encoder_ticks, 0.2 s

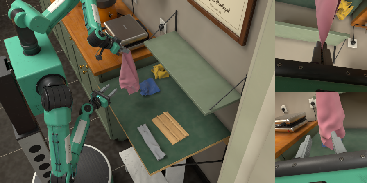R joints -18 25 -45 132 118 28 -116, 392 -33 219, 90 43 0, 43 -90 -1, 47. L joints 114 16 -100 124 61 -90 -69, 516 -14 436, 74 0 -67, 0 100 0, 2. Torso joints 757. Base. Camera 25 -1251 1504, 28 63 -72, 89 -45 -5
1841,2327,1539,3554,3388,2363,725,47,3342,2227,906,3464,2744,1029,1261,2,757,0,0,2048

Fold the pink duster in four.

1814,2221,1519,3521,3278,2415,729,44,3342,2228,906,3464,2744,1030,1259,0,756,0,0,2048
